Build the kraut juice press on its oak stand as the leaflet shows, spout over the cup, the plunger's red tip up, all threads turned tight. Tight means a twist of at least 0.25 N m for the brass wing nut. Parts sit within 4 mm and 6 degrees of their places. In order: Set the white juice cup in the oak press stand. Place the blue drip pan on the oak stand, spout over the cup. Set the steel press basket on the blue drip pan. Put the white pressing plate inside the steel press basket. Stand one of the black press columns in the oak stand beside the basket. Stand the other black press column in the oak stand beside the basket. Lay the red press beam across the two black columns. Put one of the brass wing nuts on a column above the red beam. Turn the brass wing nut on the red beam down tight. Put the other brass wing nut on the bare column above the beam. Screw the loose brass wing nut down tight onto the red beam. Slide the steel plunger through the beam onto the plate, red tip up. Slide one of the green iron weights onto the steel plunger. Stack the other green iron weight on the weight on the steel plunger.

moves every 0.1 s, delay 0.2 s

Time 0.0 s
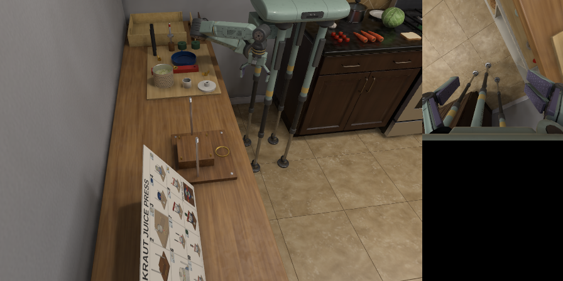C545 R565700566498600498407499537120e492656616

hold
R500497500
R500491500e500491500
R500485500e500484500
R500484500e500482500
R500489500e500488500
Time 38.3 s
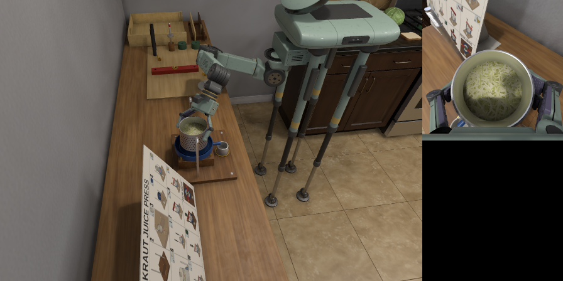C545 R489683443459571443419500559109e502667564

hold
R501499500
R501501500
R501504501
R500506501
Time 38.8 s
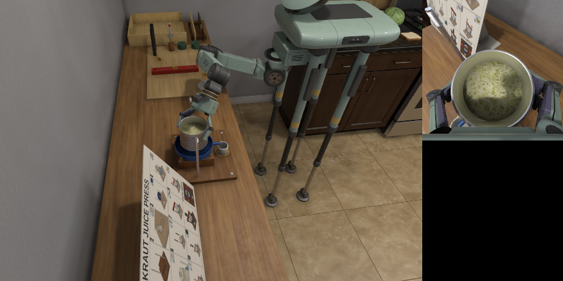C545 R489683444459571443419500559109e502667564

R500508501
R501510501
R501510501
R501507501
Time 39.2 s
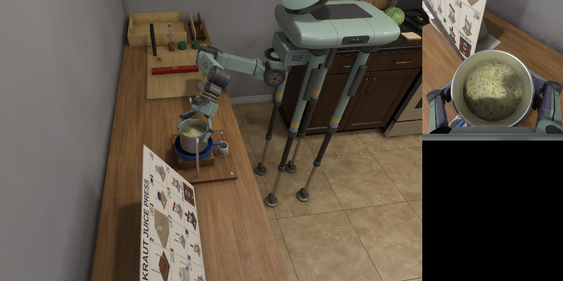C545 R489687444459571443419500559109e501669565

R500502501
hold
hold
hold
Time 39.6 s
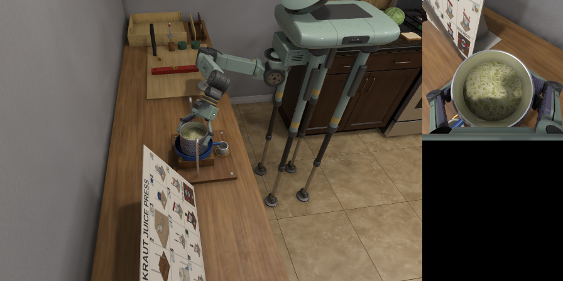C545 R489690444458570443419500559109e501671565

R500500500500500500511
hold
hold
hold
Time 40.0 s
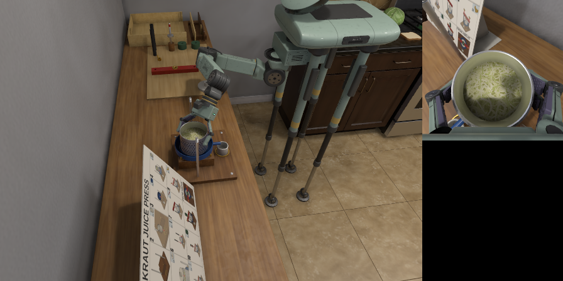C545 R489690444458570442419500559113e501670565

hold
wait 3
R500501500
hold
hold
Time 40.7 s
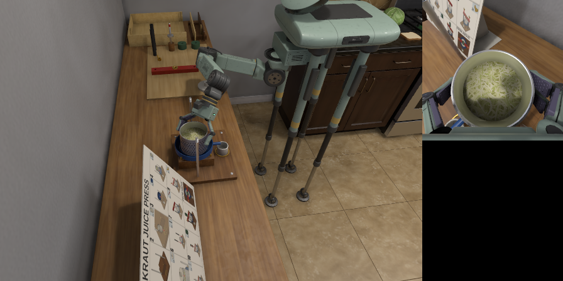C545 R489690444458571443419500559120e501671565

hold
R500488500
R500475500
R500468500
R501469499
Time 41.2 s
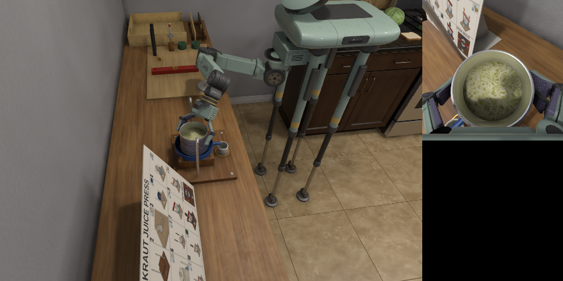C545 R489689444458571443419500559120e501670565

R504475499
R509482499501501499500
R520485503503503498500
R532485509505505497500
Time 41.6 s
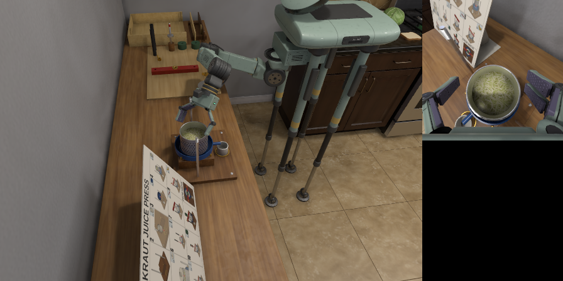C545 R489676443459571443419500559120e503663563

R536488521505505496500
R534492533505506496460e504488510
R527497543505506496460
R523499548505505496460
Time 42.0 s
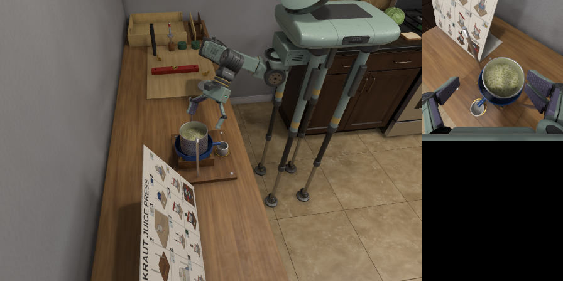C545 R503670450458576450423500564120e506654563

R516502551504505496460
R512505553503505497460
R508507554503505497460
R506507554503505497460e502512539
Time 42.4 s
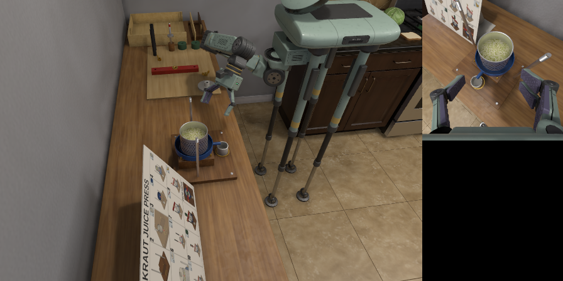C545 R513669471459581458429500570096e507653577

R504508553503504497468
R502510554503504497500
R500511554503505498500e518505553
R499512554502505498500e524505556
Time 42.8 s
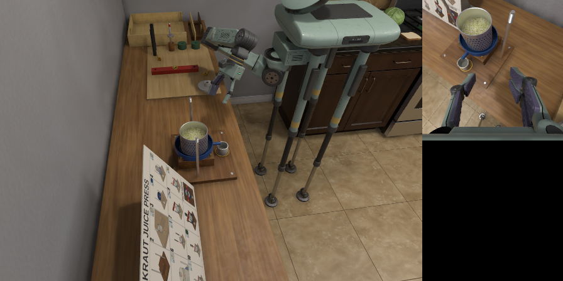C545 R516672491459583462433501574063e509658590

R498512554502505498500e530507559
R497513552502504498500e532512554
R496514552502504498500e538513553
R495515552502505498500e538519549
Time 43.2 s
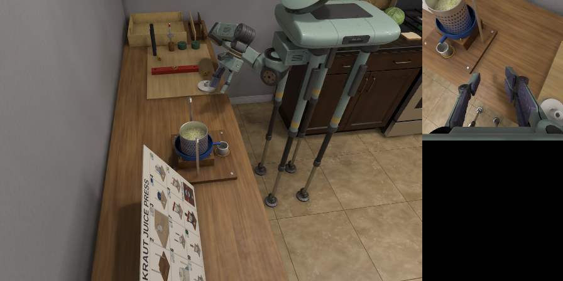C545 R516677514458585467439500579050e518661614

R494515552501505498500e536529543
R493516551501505498500e543526540
R493518551502506498500e546525537
R493519550502506499500e550524533
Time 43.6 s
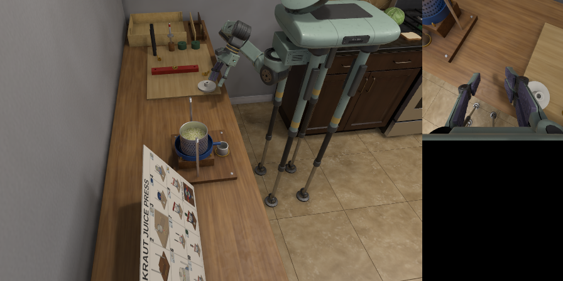C545 R513684540458586472445501583050e540674640

R491520548501506499500e551523527
R490521548501507499500e546528521
R491519541501506499500
R492518533501505499500
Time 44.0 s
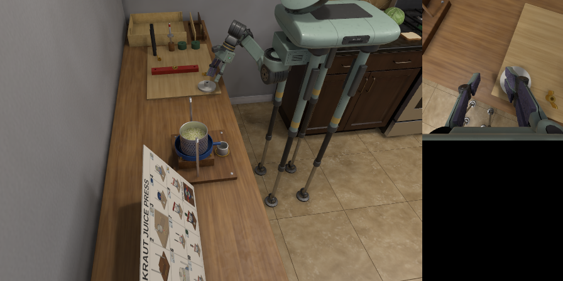C545 R511692559458587476451500587050e557682650

R494514522501504499500
R495511512501503499500
R496507505
R498504500
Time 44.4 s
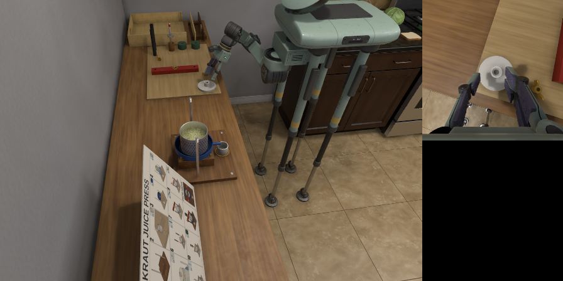C545 R507700574457588480458501591050e569695654

R499502499
hold
hold
hold
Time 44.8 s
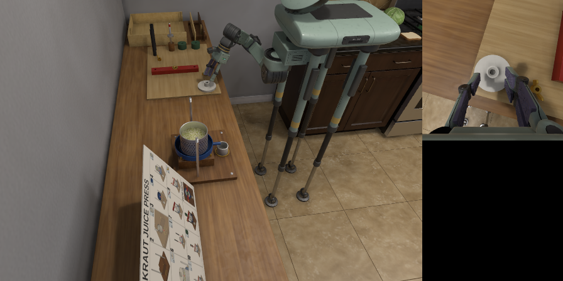C545 R506701575458588481459500591050e569695654

hold
R498506498500500501500
R495512497
R493514497
R494512498
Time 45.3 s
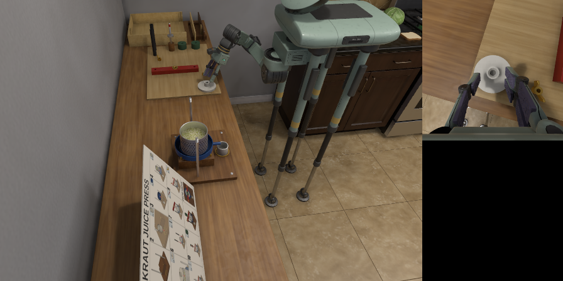C545 R506703574457588481459500591050e569696654

R495510498
R496508498
R498504499
hold
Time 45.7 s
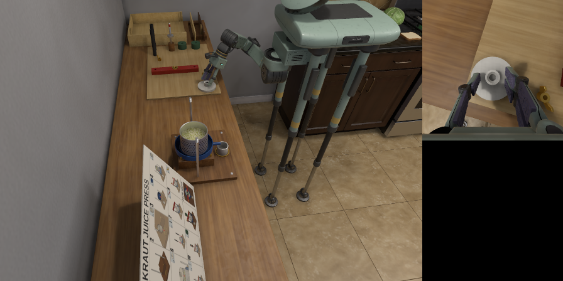C545 R503709573457588481459500591050e568700653

hold
R500500500501501500470
hold
R500500500500500500500
hold
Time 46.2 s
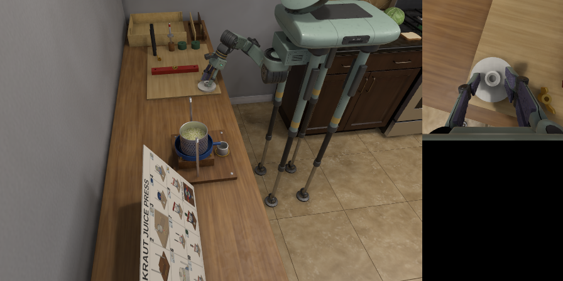C545 R503709573457588481460500592050e568700653

R500500500
hold
hold
hold
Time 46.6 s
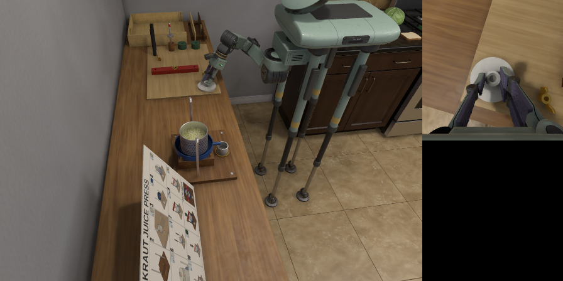C545 R503709573457588481460499592029e568700653

hold
hold
R500488498
R501475495
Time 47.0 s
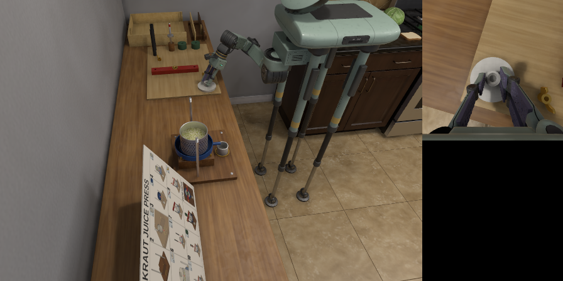C545 R503709573457588481460499592029e568700653

R501467484500499500500
R501465471500498501500
R502467461499497501500
R504470455499497501500
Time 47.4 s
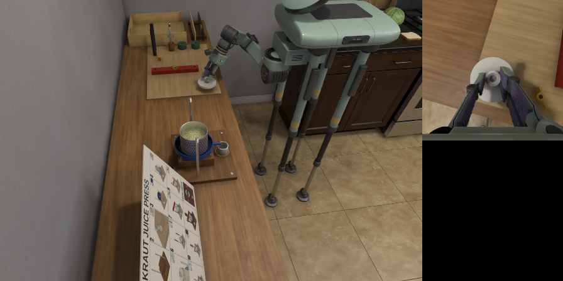C545 R503698568457588481459499591029e559686651

R504474453499497501500
R505476451499497501500
R505478450499497501500
R505480450499497501500e470464465
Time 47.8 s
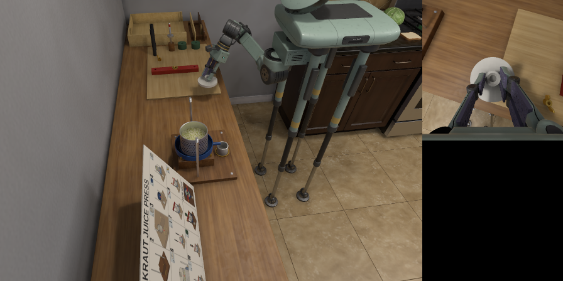C545 R504687552457588479456499590029e548672644

R505482450499497501500e473467462
R505482449499497501500e474470459
R505484449499497501500e468481454
R504484449499496501500e468486451
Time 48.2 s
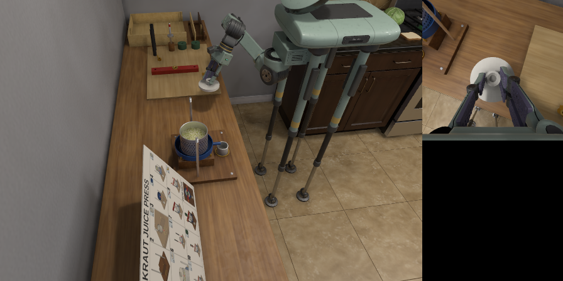C545 R506677527457587477452499588029e532652624

R503486449499496500500e469492447
R503487449499496500500e474494447
R503488447500496500500e475498443
R501489447500495501500e482496445
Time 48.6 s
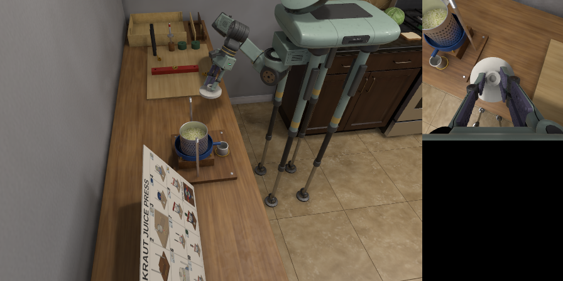C545 R508671507458587474448499585029e521648607

R499491447499494501500e485500447
R497492448499494500500e487505448
R493495447500492500500e491505450
R489497447500491500500
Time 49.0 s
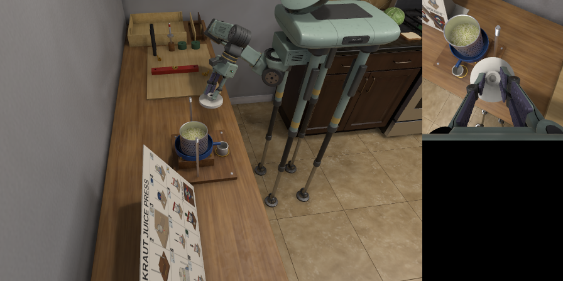C545 R508666481460587471441499581029e511647576

R483499450500490500500
R477502454500488500500
R473506462500487500500
R473508471499488500500
